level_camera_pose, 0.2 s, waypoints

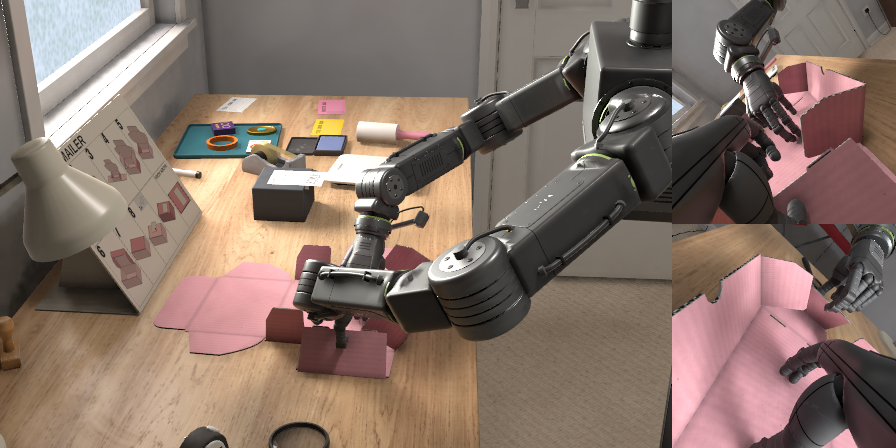R 39 825 1433, -1 100 -1, -36 -1 -93, 68, tips 13 0 104, 20 80 105, 6 80 105, -8 34 56, -18 33 50. L -2 786 1282, 3 97 24, -14 24 -96, 28, tips 14 -11 91, 13 -66 92, 6 -37 62, -8 -34 56, -18 -33 50. Base. Camera 1590, -1 43 90, 100 2 0
R510706608499600499464499407068t500500500i500500500m500500500r500500500l500500500 L499697571503597524486524404028t500500500i500500500m500500500r500500500l500500500 B500500500

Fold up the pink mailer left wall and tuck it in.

R510710608500600500464501407067t501505500m500507502 L499697568503598520487520403026t500498499
